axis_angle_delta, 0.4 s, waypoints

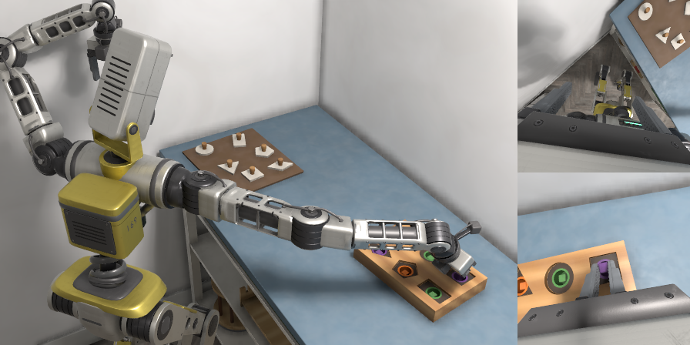R 211 -858 68, 50 -31 -81, -53 -85 0, 17. L 282 160 378, 0 0 -100, 0 -100 0, 110. Base. Camera -1077 -863 1214, 75 32 -58, 39 -92 -1

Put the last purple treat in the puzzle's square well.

right position: 0.1 0.0 -1.3; rotation: 0.26 0.76 0.59 0.1; gripper: 1.4
left position: 0.0 0.0 0.0
base: -0.1 0.0 0.0
